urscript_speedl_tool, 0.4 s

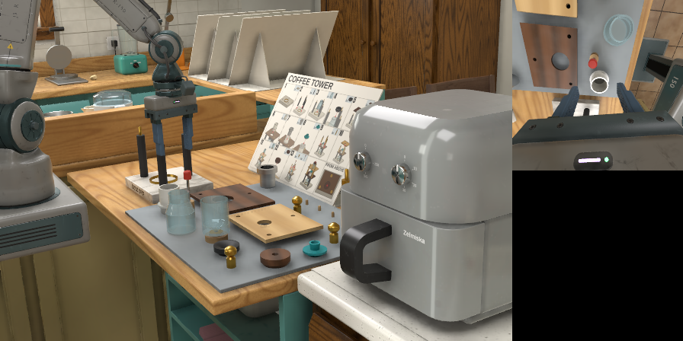R -202 359 1491, 0 100 0, -77 0 -63, 64. Base. Camera 1422, -1 27 96, 100 5 0

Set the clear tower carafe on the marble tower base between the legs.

speedl(in_tool([0.157, 0.114, 0.061, 0.01, 0.00, -1.51]), a=5)
rq_move(107)
set_base([0.000, 0.000, 0.000])
